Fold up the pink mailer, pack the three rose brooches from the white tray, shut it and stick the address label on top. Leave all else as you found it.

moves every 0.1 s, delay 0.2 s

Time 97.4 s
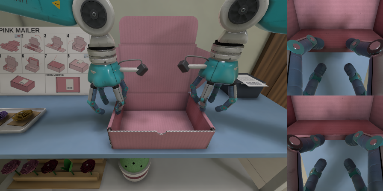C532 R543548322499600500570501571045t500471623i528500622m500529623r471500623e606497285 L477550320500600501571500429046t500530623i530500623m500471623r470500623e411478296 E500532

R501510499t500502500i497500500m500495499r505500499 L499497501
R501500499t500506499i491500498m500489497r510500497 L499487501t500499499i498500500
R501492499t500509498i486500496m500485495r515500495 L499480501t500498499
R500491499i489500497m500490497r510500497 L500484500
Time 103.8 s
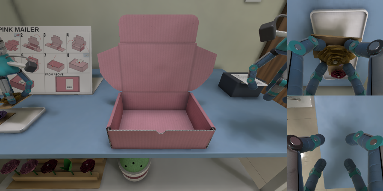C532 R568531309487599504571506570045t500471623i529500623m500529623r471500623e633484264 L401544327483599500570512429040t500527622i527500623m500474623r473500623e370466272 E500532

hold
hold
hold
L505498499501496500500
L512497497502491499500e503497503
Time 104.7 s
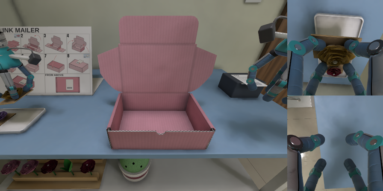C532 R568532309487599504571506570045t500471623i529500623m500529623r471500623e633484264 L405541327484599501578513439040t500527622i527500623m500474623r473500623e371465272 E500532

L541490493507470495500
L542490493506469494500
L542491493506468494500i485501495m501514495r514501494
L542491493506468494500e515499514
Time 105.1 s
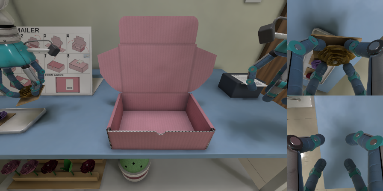C532 R568532309487599504571506570045t500471623i529500623m500529623r471500623e633484264 L420538324488599505596512474040t500527622i527500623m500474623r473500623e374465276 E500532

L543491493505468494500
L543490493504468493500i484501495m501514495r514501494
L542491493504468493500i484501495m501514495r514501494
L542491493504468493500i484501494m501514495r514501494
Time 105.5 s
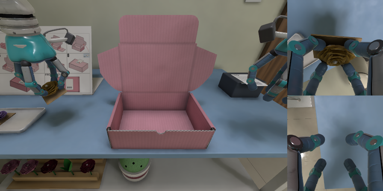C532 R568531309487599504571506570045t500471623i529500623m500529623r471500623e633484264 L439534322494599508598504520040t500527622i527500623m500474623r473500623e381465282 E500532

L543492493503468492500i484501494m501514495r514501494
L543493494502468492500i485501494m501514495r514501494
L543495495500468492500i485501494m501514495r514501494
L544496495500468492500i485502494m501514495r514502494
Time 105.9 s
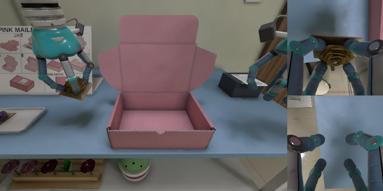C532 R568531309487599504571506570045t500471623i529500623m500529623r471500623e633484264 L457531319500599512578493563040t500527622i527500623m500474623r473500623e390467288 E500532

L544497496499468493500t500491496i485502495m501514495r514502494
L544499496498468493500i485502495m501514495r514502494e535506512
L545500497497468492500i485502495m501514495r515502494e535507510
L545501498496468492500t500492497i486502495m501514495r515502494e535508508
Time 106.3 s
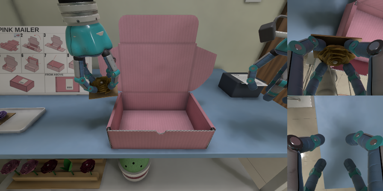C532 R568531309487599504571506570045t500471623i529500623m500529623r471500623e633484264 L476530317505599512540487591040t500527622i527500623m500474623r473500623e403470294 E500532

L544502500495468493500i486502495m501514494r515502494
L544502501494468494500i486502495m501514494r515502494
L545504502493469494500i486502495m501514494r515502494
L546506504492469494500i486502495m501514494r515502494
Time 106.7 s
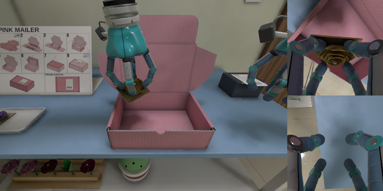C532 R568531309487599504571506570045t500471623i529500623m500529623r471500623e633484264 L495531317510599509492491599039t500526622i526500622m500474623r474500623e419473298 E500532

L546509507491469495500i486502495m501514494r515502494
L543514508491471496500i486502495m501514494r515502494
L531526505494480497500i486502495m501514494r515502494
L518538502497489499500i486502495m501514494r515502494
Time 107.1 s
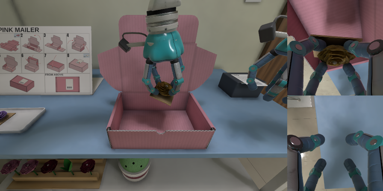C532 R568531309487599504571506570045t500471623i529500623m500529623r471500623e633484264 L515534319515599503448506585039t500526622i526500622m500474623r474500623e437478298 E500532

L508541500i486502495m501514494r515502494
L504537500i486502495m501514494r515502494
L503531499i486502495m501514494r515502494
L502525499i486502495m501514494r515502494
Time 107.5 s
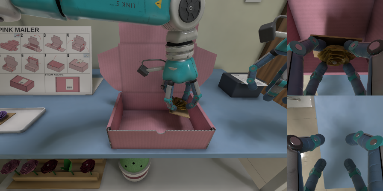C532 R568531309487599504571506570045t500471623i529500623m500529623r471500623e633484264 L525549321517599499432512572039t500526622i526500622m500474623r474500623e449486294 E500532

L501519499i486502495m501514494r515502494
L501514499t500494498i489501497m501511496r511501496
L501507499t500498499i496500499m500504499r504500499
L500502499t500501500i501500500m500499500r499500500
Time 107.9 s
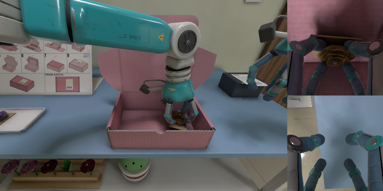C532 R568531309487599504571506570045t500471623i529500623m500529623r471500623e633484264 L526561321517599499432512572039t500526622i526500622m500474623r474500623e452493291 E500532

Lt500502500i502500500m500498500r497500500
Lt500503500i503500500m500496500r496500500
Lt500504500i504500500m500495501r495500501
Lt500510501i510500500m500488501r488500501
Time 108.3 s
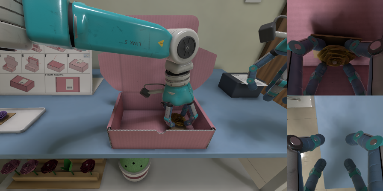C532 R568531309487599504571506570045t500471623i529500623m500529623r471500623e633484264 L526562321518598500432512572042t500528622i528500623m500473622r473500622e453494291 E500532

Lt500508501i512500500m500488501r488500501
Li511500500m500492500r493500500
L500498500500499500500i504500500m500498500r498500500
Li499500500
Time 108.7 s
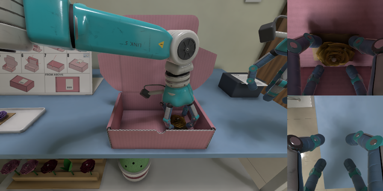C532 R568531309487599504571506570045t500471623i529500623m500529623r471500623e633484264 L526563321517598499432512573059t500536623i536500623m500464623r464500623e453494291 E500532

hold
L500499499
hold
hold
L499490499
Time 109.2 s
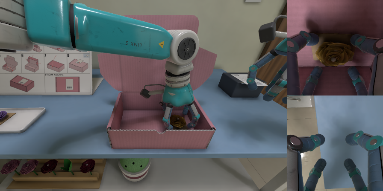C532 R568531309487599504571506570045t500471623i529500623m500529623r471500623e633484264 L526563321517598500432512572063t500538623i539500623m500461623r461500623e453494291 E500532

L498479499
L497467500
L496458500
L496448499
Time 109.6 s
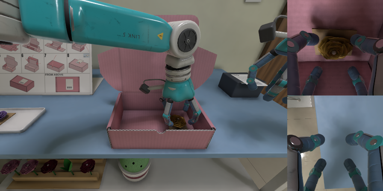C532 R568531309487599504571506570045t500471623i529500623m500529623r471500623e633484264 L526557321517599500432512572063t500538623i539500623m500461623r461500623e452492292 E500532

L492445499t500504500i503500500m500497500r497500500
L472464495501501501500
L451488491501502503500
L440500492500502503500
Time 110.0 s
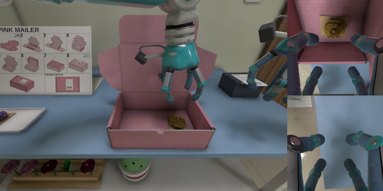C532 R568531309487599504571506570045t500471623i529500623m500529623r471500623e633484264 L522537321517599500432512572066t500539623i540500623m500460623r461500623e446481296 E500532

L439501494500502503500
L439502496499503504500
L439502498498503504500
L439502500497502503500
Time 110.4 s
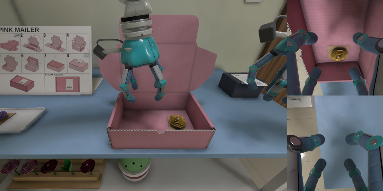C532 R568531309487599504571506570045t500471623i529500623m500529623r471500623e633484264 L497536318513599501434508574069t500541623i541500623m500459623r459500623e423479298 E500532

L439502501497502503500
L439502502496503504500
L440502503496503504500
L440502505495503504500
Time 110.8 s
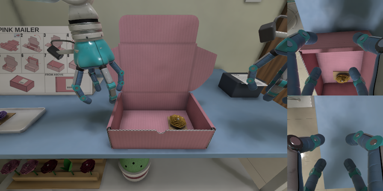C532 R568531309487599504571506570045t500471623i529500623m500529623r471500623e633484264 L471538318508600497436508576070t500541623i541500623m500459623r459500623e402478293 E500532

L440502506495503504500
L440502507495502503500
L440502508495502503500
L440502508494503504500
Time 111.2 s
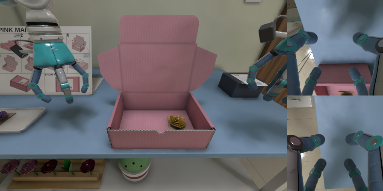C532 R568531309487599504571506570045t500471623i529500623m500529623r471500623e633484264 L445539320503599490439510579070t500541623i541500623m500459623r459500623e386476285 E500532

L440502508494503504500
L440502508495502504500
L440502508495502504500
L440502507495503503500
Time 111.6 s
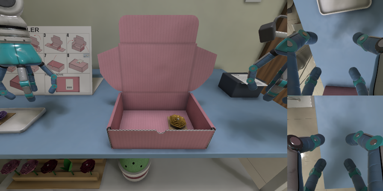C532 R568531309487599504571506570045t500471623i529500623m500529623r471500623e633484264 L419541324497598482441513580070t500541623i541500623m500459623r459500623e377474278 E500532

L442502506496503503500
L448501504497502502500
L457500503498502502500
L468499502
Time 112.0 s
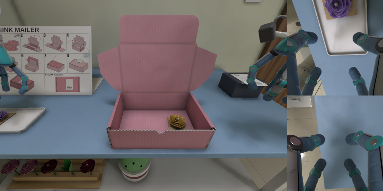C532 R568531309487599504571506570045t500471623i529500623m500529623r471500623e633484264 L393542327492597475444516581070t500541623i541500623m500459623r459500623e373474274 E500532

L477499501500501501500
L488499500
L496499499
hold
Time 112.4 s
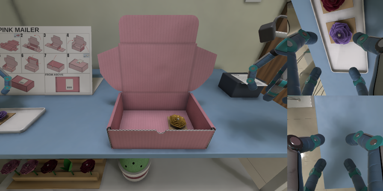C532 R568531309487599504571506570045t500471623i529500623m500529623r471500623e633484264 L381543328491596474445517582070t500541623i541500623m500459623r459500623e372474273 E500532

hold
L500505497
L500514495
L499523494
L499528494
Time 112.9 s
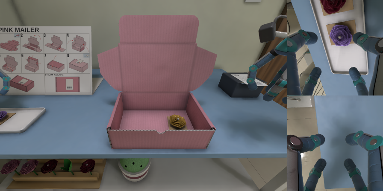C532 R568531309487599504571506570045t500471623i529500623m500529623r471500623e633484264 L380544328491596474445517582070t500541623i541500623m500459623r459500623e371474272 E500532

L499529495
L500527497t500496500i496500500m500504500r504500500
L500521498t500495500i495500500m500505500r505500500
L500515499m500505500
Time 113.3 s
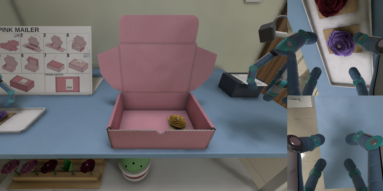C532 R568531309487599504571506570045t500471623i529500623m500529623r471500623e633484264 L380555326491596474445517582070t500541623i541500623m500459623r459500623e372479272 E500532

L500507499t500496500i495500500m500505500r505500500
Lt500496500i495500500m500505500r505500500
Lt500496500i495500500m500505500r505500500
Lt500496500i495500500m500505500r505500500
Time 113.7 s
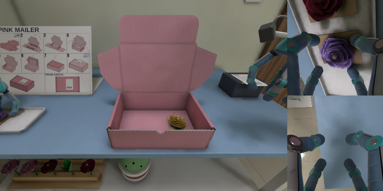C532 R568531309487599504571506570045t500471623i529500623m500529623r471500623e633484264 L380563325491596474445517582060t500537623i537500623m500463623r463500623e373483273 E500532

Lt500496500i495500500m500505500r505500500
Lt500496500i495500500m500505500r505500500
Lt500496500i495500500m500505500r505500500
Lt500496500i495500500m500505500r505500500
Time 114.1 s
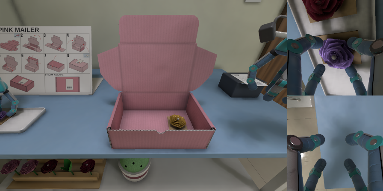C532 R568531309487599504571506570045t500471623i529500623m500529623r471500623e633484264 L380562325491596474445517582049t500532623i531500623m500469623r469500623e373483273 E500532

L500499499t500496500i495500500m500505500r505500500
Lt500501500i495500500m500501500r499500500
Lt500497499i494500498m500507498r506500498
L500499499t500494498i491500496m500510496r509500496
L500495499i492500497r510500497
L500490499i492500497
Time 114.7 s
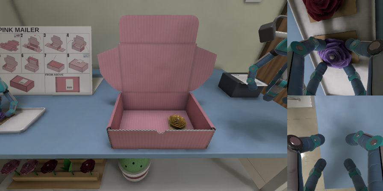C532 R568531309487599504571506570045t500471623i529500623m500529623r471500623e633484264 L380562325491596474445517582042t500529623i526500624m500473624r472500623e373483273 E500532

L500484500t500493498i493500498m500511496r510500497
L500480500t500493498i491500497m500511496r511500497
L501476501t500494498i492500497m500508497r508500497
L501473502t500501502i503500503m500497503r497500503
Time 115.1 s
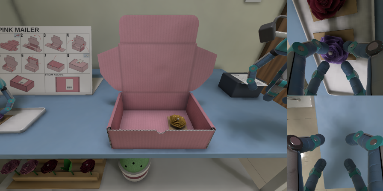C532 R568531309487599504571506570045t500471623i529500623m500529623r471500623e633484264 L380559325491596474445517582030t500523622i520500621m500481621r480500621e372481272 E500532

L501473502t500500503i502500504m500497504r498500504
L501484501m500498504
L501494500t500497500i497500501m500502501r503500501
L500499499t500494500i495500500m500505500r505500500
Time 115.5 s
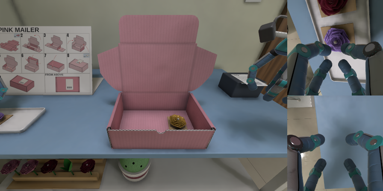C532 R568531309487599504571506570045t500471623i529500623m500529623r471500623e633484264 L380549326491596474445517582025t500521622i518500622m500483622r482500622e371476272 E500532

Li494500500m500505500r506500500
Lt500495500i495500500m500505500r505500500
Lt500495500i494500500m500505500r506500500
Lt500495500i494500500m500505500r506500500
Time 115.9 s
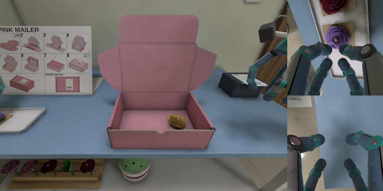C532 R568531309487599504571506570045t500471623i529500623m500529623r471500623e633484264 L380547326491596474445517582017t500516623i515500623m500486623r486500623e371476272 E500532

Lt500495500i494500500m500505500r506500500
Lt500495500i494500500m500505500r506500500
Lt500504499i506500499m500495499r494500499
Lt500514500i515500499m500486499r485500499
